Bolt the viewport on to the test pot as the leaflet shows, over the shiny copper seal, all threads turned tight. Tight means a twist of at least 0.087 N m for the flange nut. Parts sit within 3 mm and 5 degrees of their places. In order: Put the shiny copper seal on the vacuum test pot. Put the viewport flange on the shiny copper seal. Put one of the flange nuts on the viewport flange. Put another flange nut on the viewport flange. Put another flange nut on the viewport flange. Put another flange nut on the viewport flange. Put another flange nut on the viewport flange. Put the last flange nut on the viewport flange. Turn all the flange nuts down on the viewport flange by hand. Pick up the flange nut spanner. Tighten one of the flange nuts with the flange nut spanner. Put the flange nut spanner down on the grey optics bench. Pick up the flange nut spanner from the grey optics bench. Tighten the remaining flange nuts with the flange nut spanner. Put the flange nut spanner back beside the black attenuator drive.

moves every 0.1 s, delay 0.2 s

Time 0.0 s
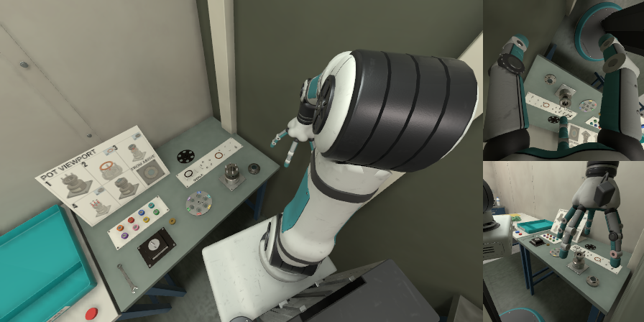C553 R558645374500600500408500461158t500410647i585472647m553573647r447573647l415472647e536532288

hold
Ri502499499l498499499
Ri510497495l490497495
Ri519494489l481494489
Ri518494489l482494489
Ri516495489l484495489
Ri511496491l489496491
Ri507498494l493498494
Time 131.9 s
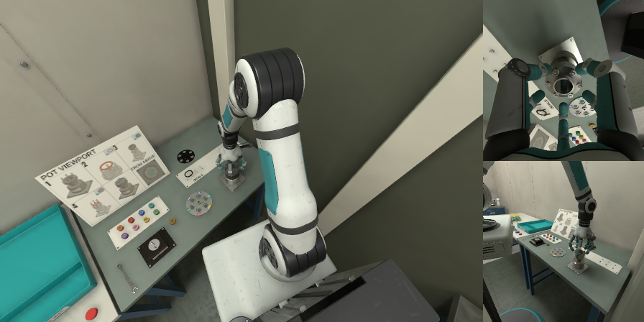C553 R492690385500600500447500415072t500456646i542486647m526536647r474536647l458486647e516547326

R501501500500457500500
R501505500500472500500
R501508499500489500500
R502506499
hold
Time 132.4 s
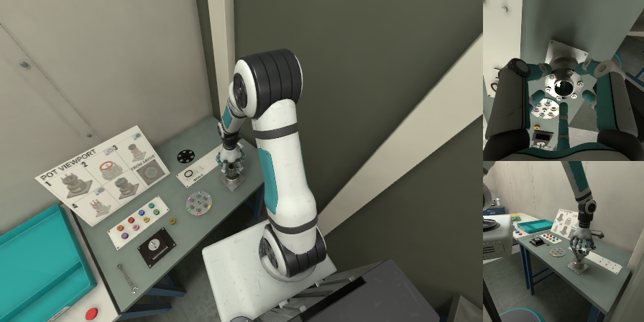C553 R492692386500600500516500401072t500456646i542486647m526536647r474536647l458486647e515548327

hold
R501499499
Ri499500500m500499500l501500500
Rt500504500i495502500m498497500r502497500l504501500
R500500500i494502500m497496500r503496500l505502500
R500501499500515501500t500504500i494502500m497496500l505502500
R501500499500536501500t500499500i499500499m499500500r501499500l499500500
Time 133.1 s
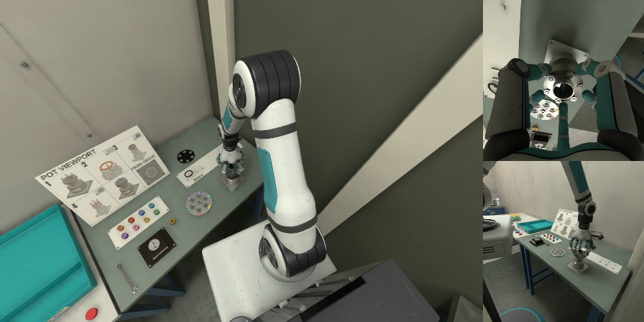C553 R492693385500600500516500401070t500457646i541487647m526535647r474535647l459487647e515549328

R501500499500549500500t500503500i494503498m496496499r502496499l505501499
R501500499500552500500t500506498i490505496m494493497r504493497l509501497
R501500500500551500500i491505497
R501500500500552500500i492506498
R500501499500552500500i493509498r501495499l505500499
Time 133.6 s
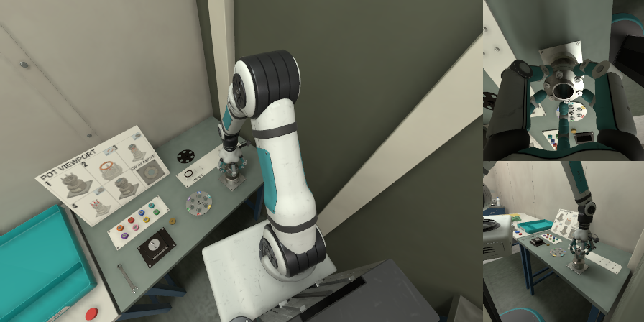C553 R492693385500600500453500412065t500460647i538486647m525532647r477533646l462488647e515549328

R500502498499552500500m495499500r499497501l506497499
R501503499500553500500i497505499r497495500l509497498
R502503500501553500500i496503499m496499500r500493499l508501498
R501503501500553500500l505502499
R500503499500553500500m496494498r502499500l501501500
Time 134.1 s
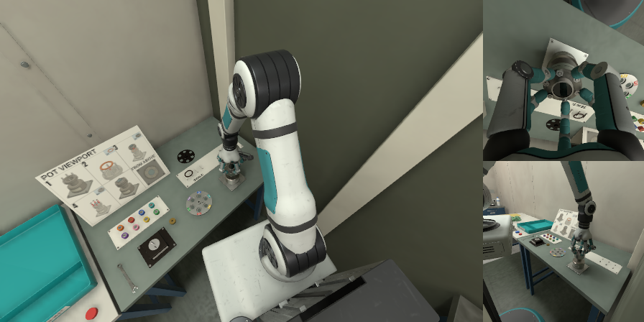C553 R492692386500600500400500498059t500464645i534484646m525530646r477531646l465488645e515549328

R500503499500553500500m500497499r499498500l502497500
R501503498500552500500t500506498i495503498m499500500r497499500l506493499
R502503498500553500500t500502500i496505499m497500500r499494499l509497498
R502503499500553500500
R501503500500553501500
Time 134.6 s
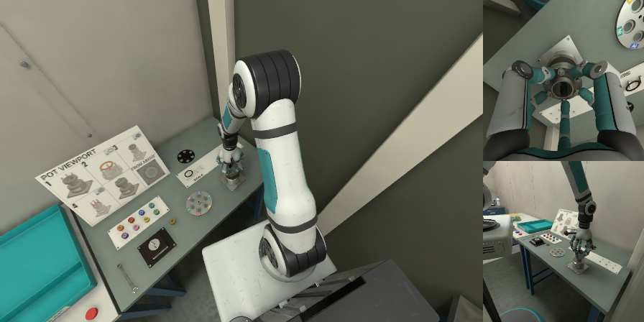C553 R492692386500600500435500576058t500465644i533485645m525526645r479534646l463489646e515549328

R500503501500553500500i497510499m496496499r499495500l503499500
R501504500500553500500t500505499m501498500r499497500l506493500
R501503497500539500500i496504499m498499499r496497500l510491499
R501499499500493500500t500501500i496504499m494501499r501494498l510499498
Rt500499500m493501499r503493498l505502499
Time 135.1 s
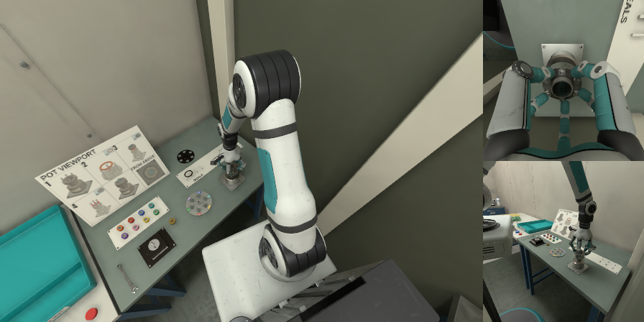C553 R492692386500600500533500594058t500465645i533486645m526526645r479534646l462489646e515549328

hold
hold
hold
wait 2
R501502499501522500500
R501504498500544500500
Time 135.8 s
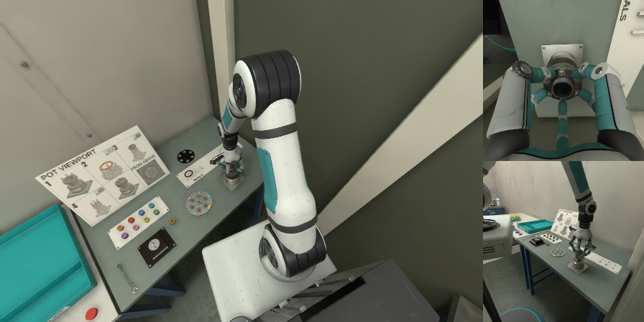C553 R492692386500600500520500598058t500464645i534489645m523528645r475531646l465486646e515549328

R502504498500552500500
R502504500500553500500i497507499m494496499r502497499l505498499
R502504501501553501500i497511499m498495499r499497500l503498500
R502503500500554501500t500505499i494508498m500498500r498497500l505493500
R500503498500554500500t500502500i496504500m498500500r500496500l509494499
